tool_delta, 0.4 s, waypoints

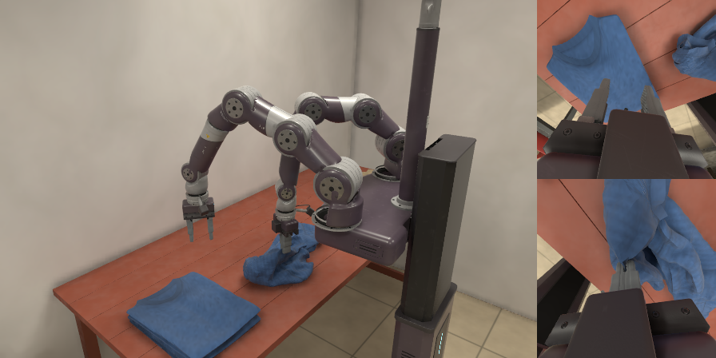R 46 761 1233, 0 100 0, -44 0 90, 3. L -226 659 1154, 1 100 0, 99 -1 17, 50. Base. Camera 1690, -1 38 93, 100 2 0

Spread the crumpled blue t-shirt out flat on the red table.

R448482480500500508497 L531552512500499523500 B500500500
